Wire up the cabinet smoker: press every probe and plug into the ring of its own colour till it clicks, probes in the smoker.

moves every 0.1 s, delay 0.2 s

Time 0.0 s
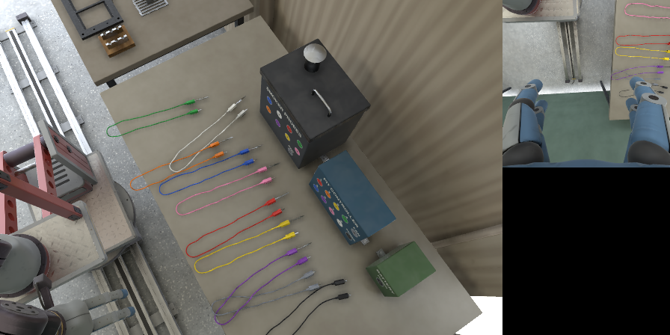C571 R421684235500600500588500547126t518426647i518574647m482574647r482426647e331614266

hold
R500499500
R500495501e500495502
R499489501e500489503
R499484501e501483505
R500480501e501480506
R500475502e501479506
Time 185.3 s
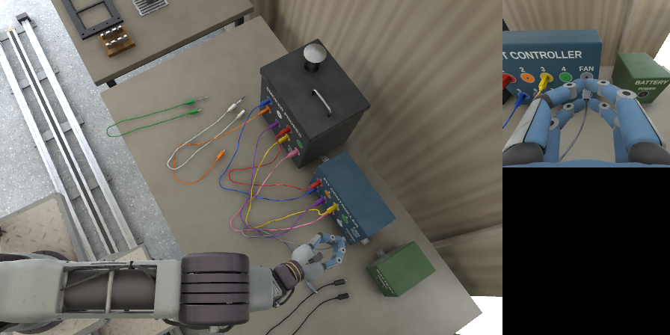C571 R558758280581535548551500414000t519493644i518505644m482509646r482491646e483644249

R507500504500499501500
R507500504
R507500504
R506500504
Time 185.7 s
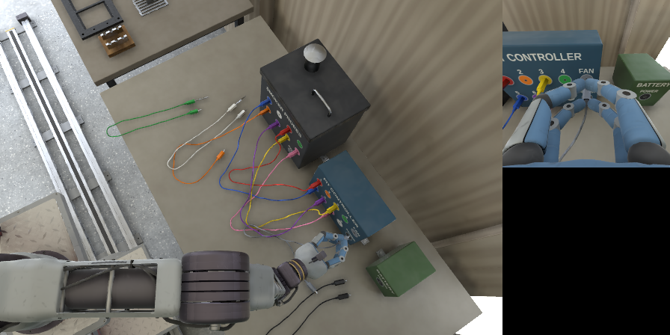C571 R560758281580535549552500414000t519493644i518505644m482509646r482491646e483645250

R505500503
R504500502
R503500502
R503500502
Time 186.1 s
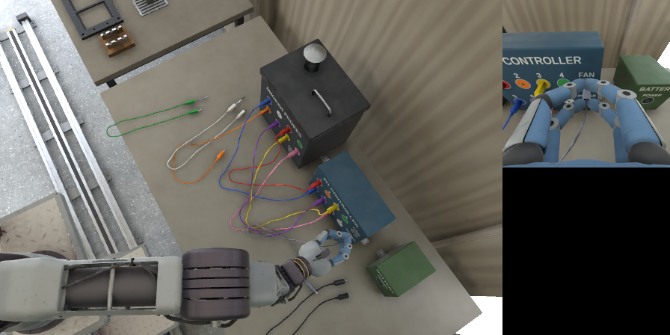C571 R563758282580535549552500414000t519493644i518505644m482509646r482491646e483645251

R504500502
R504500502
hold
hold
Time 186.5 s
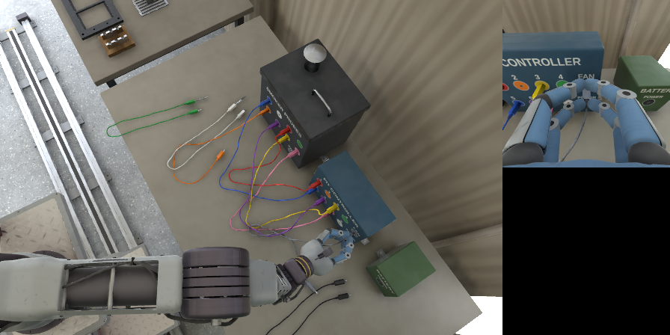C571 R564758283580536549552501414000t519493644i518505644m482509646r482491646e484646251

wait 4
R506499503
R509499505
R511499507
R512498507t500505498
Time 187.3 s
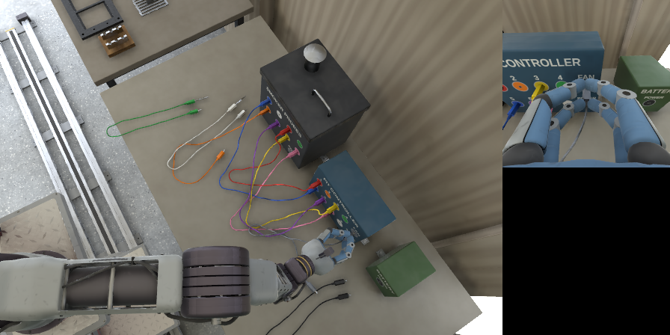C571 R564758283580536548552501414000t519493644i518505644m482509646r482491646e484646252

hold
hold
hold
hold
hold
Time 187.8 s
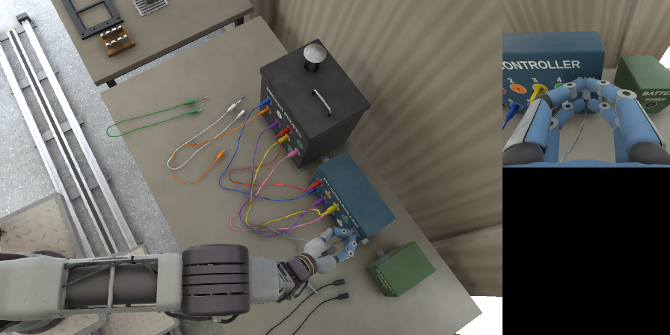C571 R566758284579537548552501414000t519493644i518505644m482509645r482490645e483646252

hold
hold
R508499505
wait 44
R503500502t500503499i500496498m500490496r500511496
R498500499t500495501i500505501m500499499r500501499
R492497495t500487502i500515503m500510501r500491501
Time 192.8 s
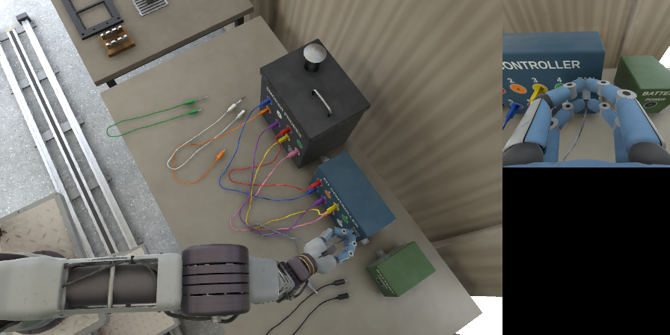C571 R566758284580537548552501414000t519493645i518505644m482509645r482490645e484646252

R485493491500501499500t500485502i500517503m500514501r500487501
R482490488500506500500i500514502m500514502r500487502
R481490488500512500500m500507501
R482493488500516500500t500499500r500497500
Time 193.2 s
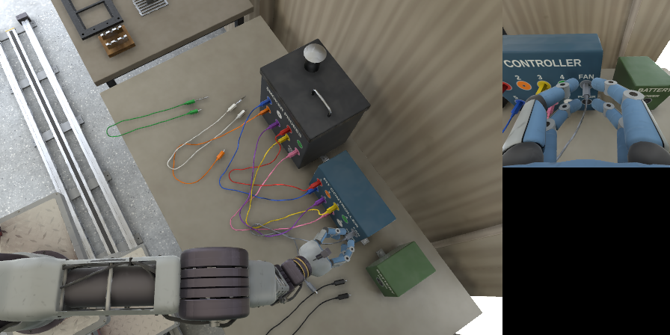C571 R560755281582536546549500413026t519478647i518520647m482521646r482480646e483642251

R485497488500517499500
R487501489500517499500
R489503489500518500500
R491505490500518500500
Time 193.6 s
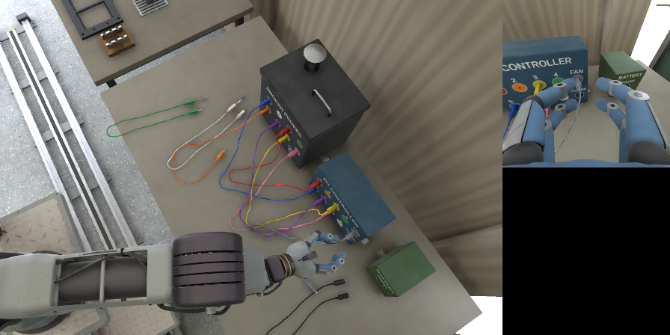C571 R553754275590535525526500404030t519477647i518523647m482523647r482477646e481638257

R491506491500518500500
R492506491500518500500
R492506492500518500500
R492507492500518500500
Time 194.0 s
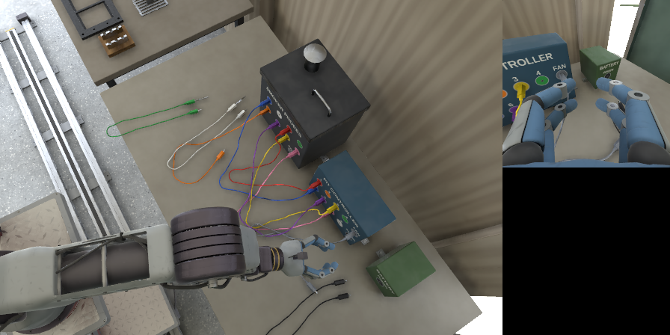C571 R550756270594535501501500400030t519477647i518523647m482523647r482477646e480639267

R492508492499518500500
R493508492499518500500
R494507492500518499500
R494508491500517499500
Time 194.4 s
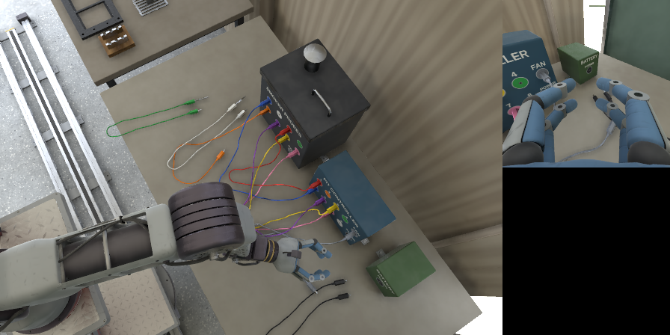C571 R546759265591535476475500403030t519477647i518523647m482523647r482477646e479642277

R494509491500517500500
R494510491500518500500
R494511492500518500500
R495513491500518500500
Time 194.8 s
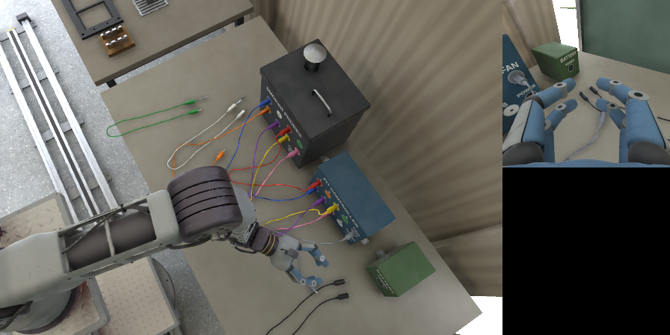C571 R543762261582534454451500413030t519477647i518523647m482523647r482477646e478647284

R496515490500517500500
R496522490500515500500
R498527490500513500500
R500527492
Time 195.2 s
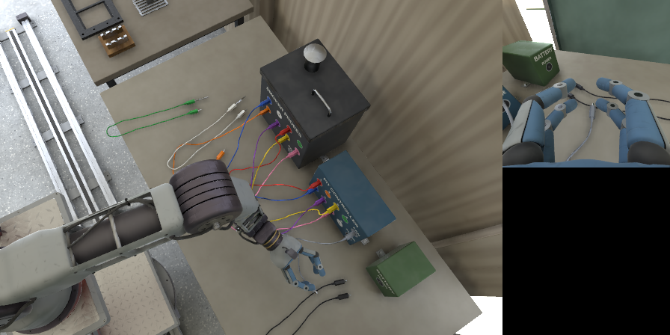C571 R540769256568534435431500428030t519477647i518523647m482523647r482477646e478656288

R502524494500502500500
R502514496
R501505499
R500500500500500500500
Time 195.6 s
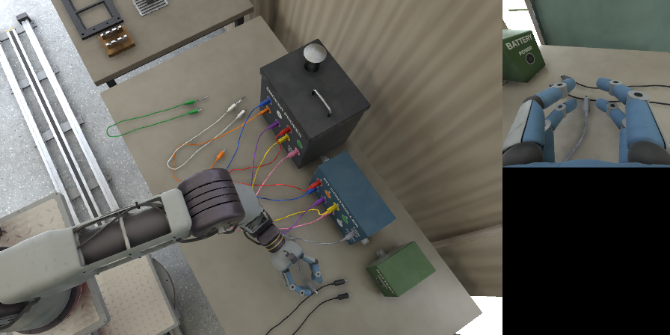C571 R541779253564534431426500432030t519477647i518523647m482523647r482477646e479666287

hold
R500501501t500502500i500498500m500498500r500501500
R499505503t500505500i500495500m500495500r500505500
R498509504t500505500i500495500m500495500
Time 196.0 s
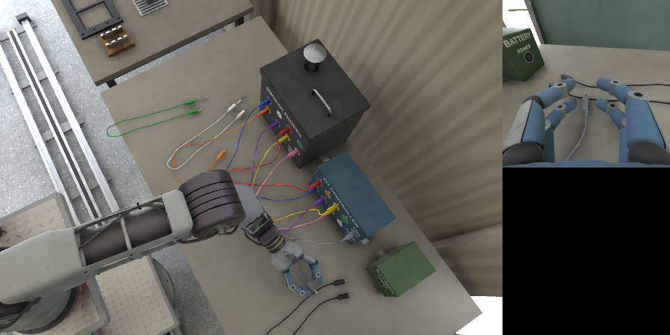C571 R541779253564534431426500432029t519477647i518523647m482523647r482477646e479666288

R498510503t500505500i500495500m500495500r500505500
R499510501500501500500t500502499i500497499m500497499r500502499
R500509500t500506498i500492497m500492497r500507498
R500507500t500501500i500499500m500499500r500499500
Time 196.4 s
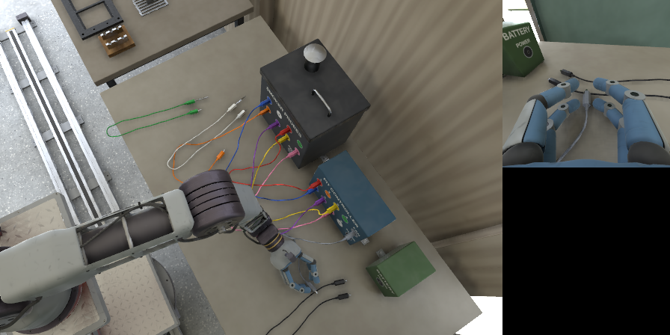C571 R540783254563534430426500433018t519483647i518517647m482517647r482482646e478670289

R500504500t500503499i500496499m500496499r500504499
Rt500505499i500493498m500493498r500507498
Rt500498501i500502501m500502501r500499501
Rt500498502i500502502m500502502
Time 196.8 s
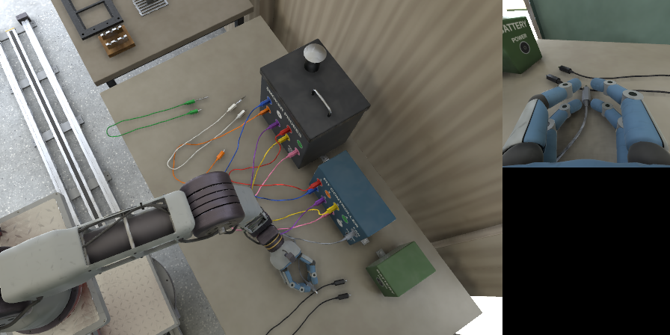C571 R540785254563534430426500433009t519487645i518512645m482512645r482486645e478672289

Rt500501501i500500502m500500502r500499502
Rt500504500i500497501m500497501r500502501
Rt500506500i500495500m500496501r500503501
Rt500505500i500495500m500495500r500505500
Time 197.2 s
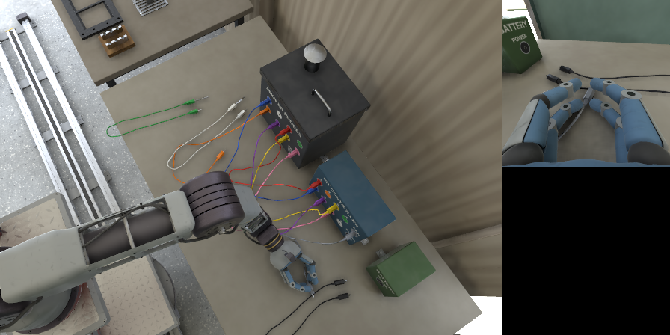C571 R540785254563534430426500433008t519488646i518512647m482512647r482486646e478672289

Rt500505500i500495500m500494500r500505500
Rt500505500i500495500m500493499r500506500
Rt500505500i500494500m500498499r500501500
Rt500506499i500494499
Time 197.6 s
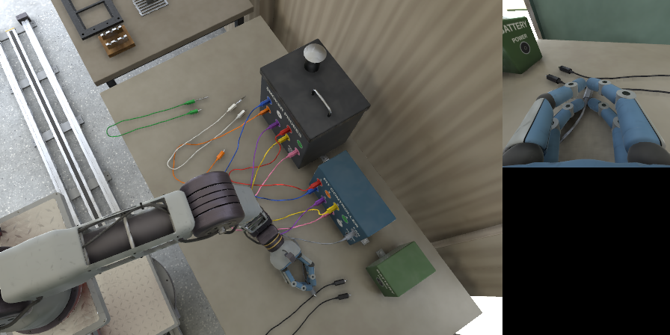C571 R540785254563534430426500433000t519494647i518508647m482509648r482489647e478672289

Rt500504499m500496499r500503499
Rt500505497i500491496m500490497r500509497
Rt500509495i500486493m500485494r500514494
Rt500511494i500483491m500482492r500517493
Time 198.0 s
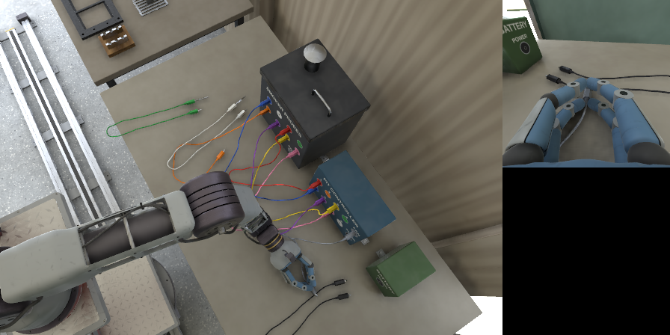C571 R540785254563534430426500433000t519495648i518507648m482509648r482490647e478672289

Rm500483492r500516493
Ri500484492
hold
R500496501
R498485503
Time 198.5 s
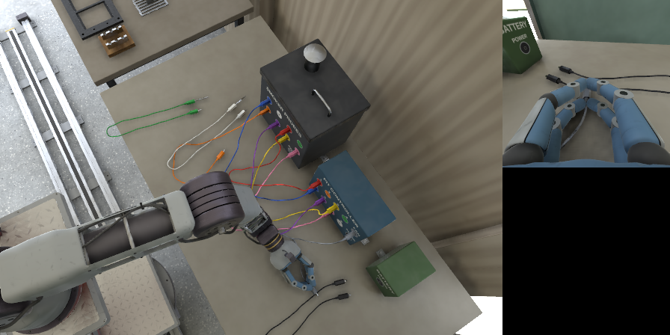C571 R540785254563534430426500433000t519496647i518506647m482508648r482491647e478672289

R497471506
R496460511
R495454517500498500500
R493454524500495500500
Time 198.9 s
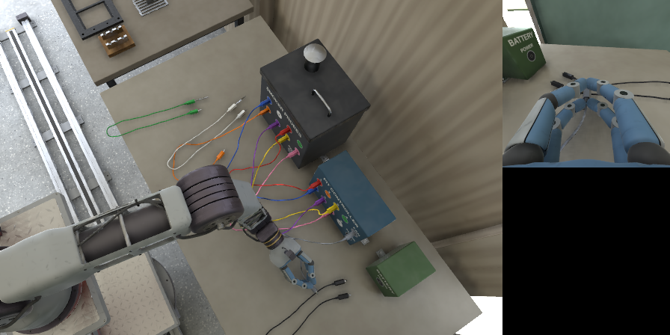C571 R539774257563534431426500433000t519496647i518506647m482508648r482491647e477661291

R490461530500491500500
R488471536500487500500
R488480539500484500500
R488487538499482500500
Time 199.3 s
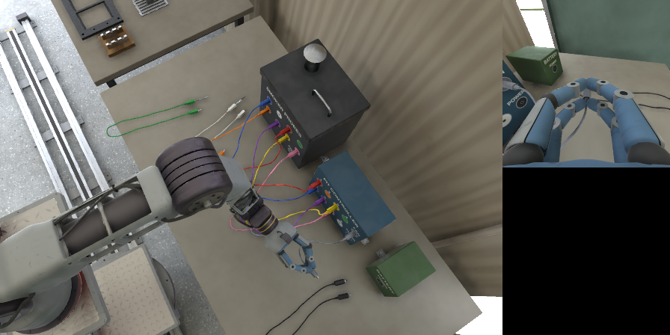C571 R535757270572535440436500424000t519496647i518506647m482508648r482491647e471643297

R489491534499481500500
R490492532500481500500
R490492531501482500500
R490493530500482500500
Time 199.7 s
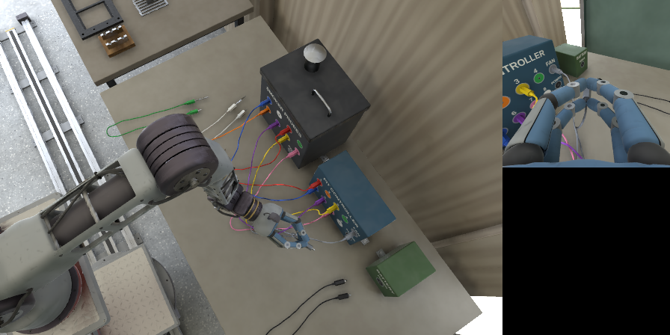C571 R531753286585534461459500409000t519496647i518506647m482508648r482491647e466637303

R491493528500482500500
R492493528500481500500
R492493528500481500500
R491494528500482500500
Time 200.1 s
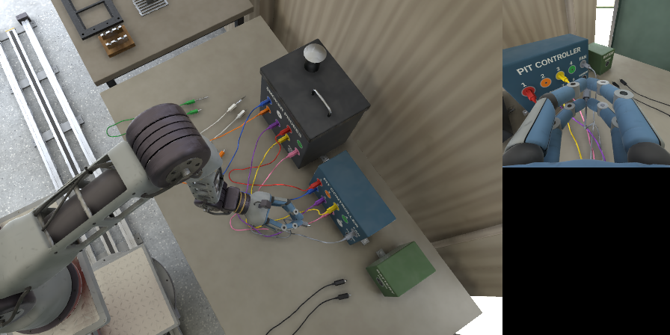C571 R527749299593534485485500401000t519496647i518506647m482508648r482491647e463633304

R491493528500482500500
R492492529500481500500
R492492529501481500500
R491493531501481500500
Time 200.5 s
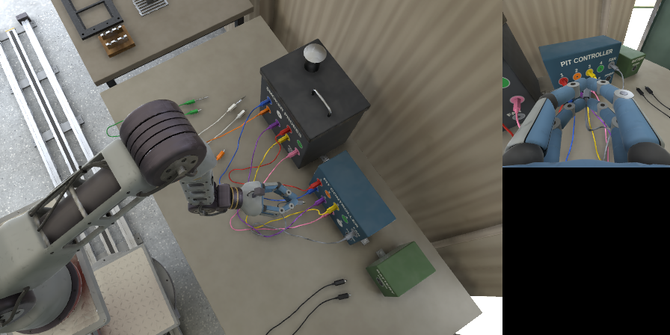C571 R524746312593535511512500401000t519496647i518506647m482508648r482491647e463630303

R491492532500481500500
R491491534500481499500
R490491538500482499500
R488493543500482500500
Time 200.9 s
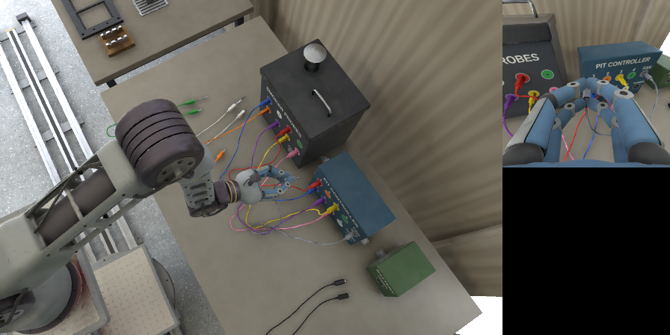C571 R520743327587534536538500408000t519496647i518506647m482508648r482491647e462627302

R488501544500484500500
R490518540500490500500
R494534530
R497546516
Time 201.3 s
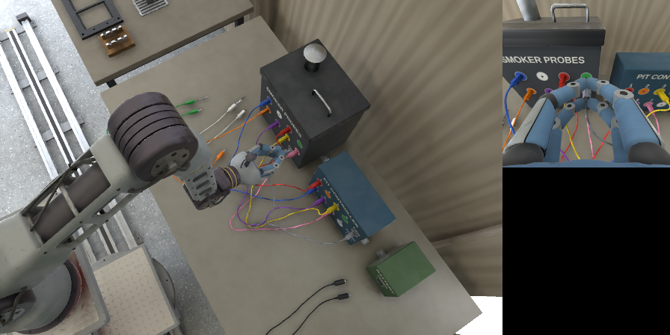C571 R515744345578534553557499418000t519496647i518506647m482508648r482491647e460629307

R500551506
R501552502
R501547500500499501500
R501537500
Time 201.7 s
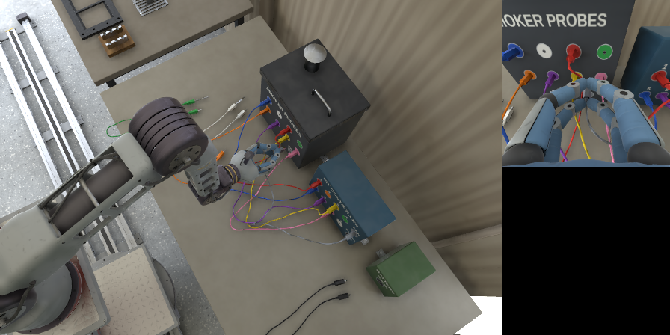C571 R514765350577534554557500418000t519496647i518506647m482508648r482491647e462649313

R501524500
R500511500
hold
hold
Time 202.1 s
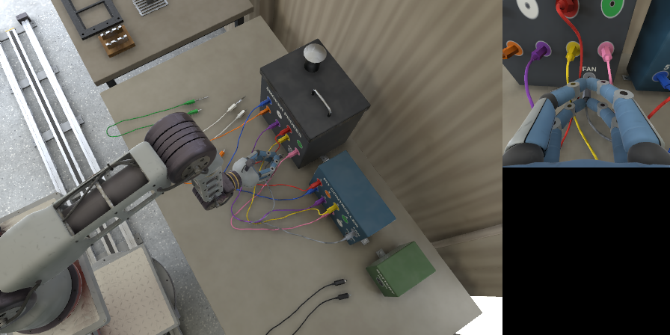C571 R515776350576534555558500419000t519496647i518506647m482508648r482491647e464660313

hold
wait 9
R503501501501501498500
R505501503502501497500
R506501504502501497500
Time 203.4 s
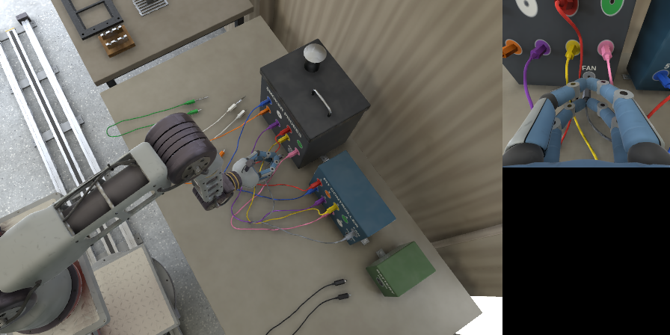C571 R515776350577534554558500418000t519496647i518506647m482508648r482491647e464661314

R506500504
R506501504501501498500
R506501503502501497500
R505501503
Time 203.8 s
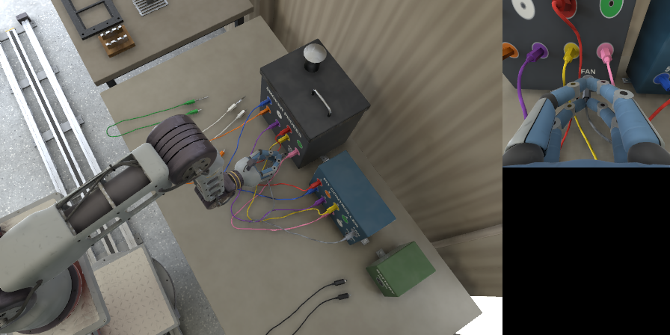C571 R517777352579530554557500418000t519496647i518506647m482508648r482491647e463663314

R505500502
R504500502
R504500502
R503500502
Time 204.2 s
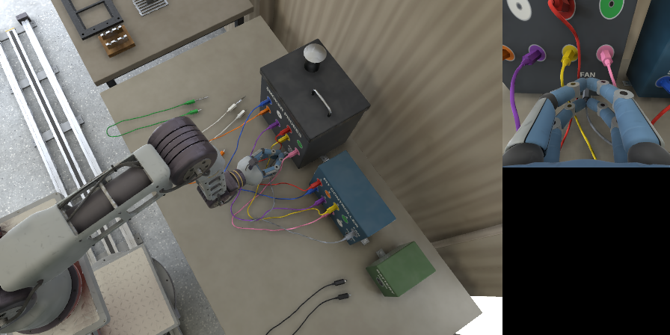C571 R519777353580527554556500417000t519496647i518506647m482508648r482491647e464665314

R504499502
hold
hold
R502500502
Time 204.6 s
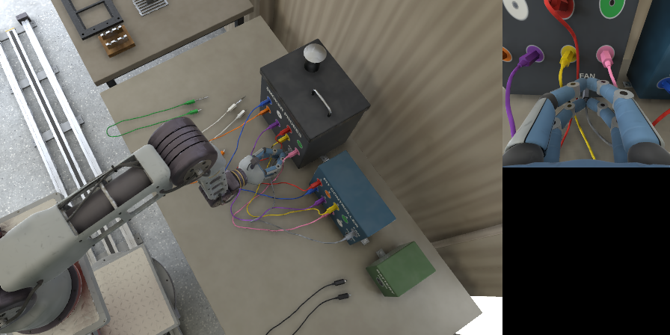C571 R520777353580528554556500417000t519496647i518506647m482508647r482491647e464665314

hold
hold
R505499503
R508499505
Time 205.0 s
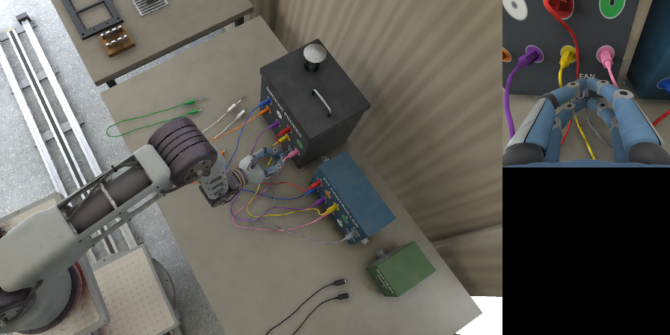C571 R520777353580528554556500417000t519496647i518506647m482508647r482491647e464665314

R510499506
R511498507
R510498507t500510496i500485493m500484493r500514494
R511498508t500511495i500484492m500484493r500516493
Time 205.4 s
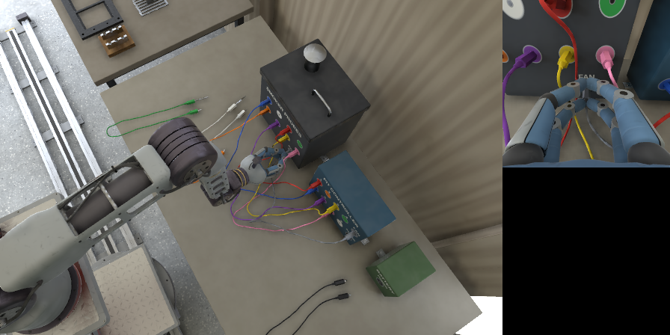C571 R522777354580528554556500417000t519496647i518506647m482507647r482491647e464665314

hold
R511498508
hold
hold
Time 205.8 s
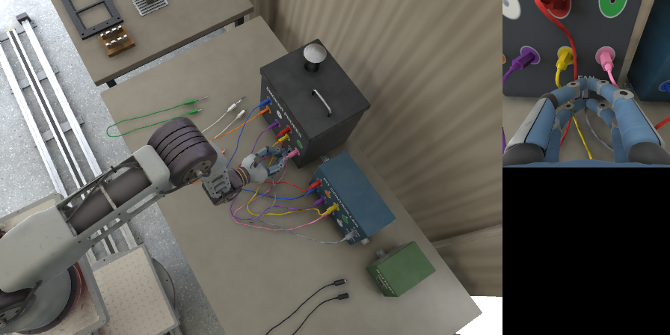C571 R522777354579530553556500417000t519496647i518506647m482507646r482490646e464665314

R504499503t500508496i500487493m500487495r500514495
R498499499t500497498i500499497m500498498r500503498
R492496496t500486500i500512499m500511500r500491500
R487489493t500482500i500516500m500515500r500486500
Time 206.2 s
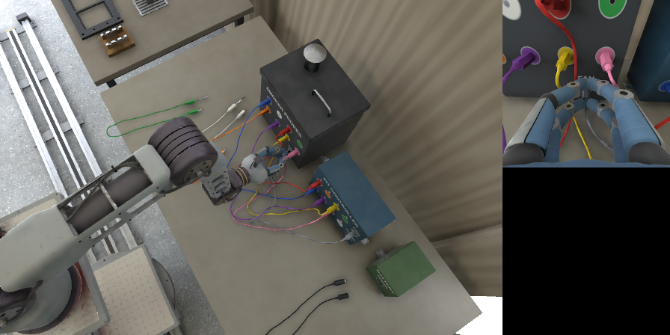C571 R522777354580528554556500417000t519495647i518506647m482508646r482491647e464665314

R483477492500499500500i500517501m500516501r500486501
R482465493500498500500t500492500i500513501m500509501
R484456495500497500500i500509500r500497500
R485452498499495501500i500503500
